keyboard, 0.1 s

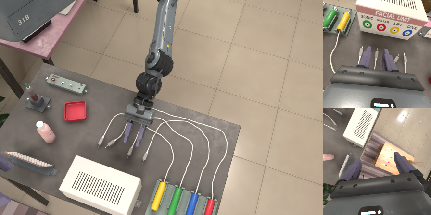R -378 808 216, 45 87 -20, 25 -34 -91, 94. L -86 1060 433, -27 59 -76, -94 0 34, 34. Base. Camera 1833, 1 88 47, 100 -2 0

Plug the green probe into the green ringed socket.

L> a2 f10 s3 x3
